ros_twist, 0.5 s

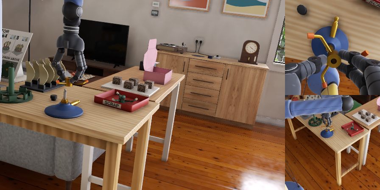R 415 -671 155, 0 0 -100, -77 -64 0, 21, tips 0 -22 176, 15 22 178, -15 20 177. Base. Camera -625 -103 431, 70 -67 -26, -66 -74 12

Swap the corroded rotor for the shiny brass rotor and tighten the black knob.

twist: {linear: {x: 0.013, y: 0.015, z: -0.009}, angular: {x: 0.00, y: 0.00, z: 0.00}}
gripper: {position: 0.006}
thumb: {thumb_x: 0.000, thumb_y: 0.000, thumb_z: 0.000}
index: {index_x: 0.000, index_y: 0.000, index_z: 0.000}
middle: {middle_x: 0.000, middle_y: 0.000, middle_z: 0.000}
cmd_vel: {linear: {x: 0.000, y: 0.000}, angular: {z: 0.000}}
